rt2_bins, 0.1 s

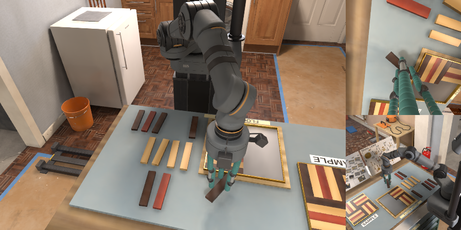R 629 147 68, 1 -1 -100, -54 -84 1, 35. Base. Camera 1062 116 667, -75 -17 -64, -19 98 -4

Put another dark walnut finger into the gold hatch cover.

0 117 143 129 128 129 138 204 128 128 128
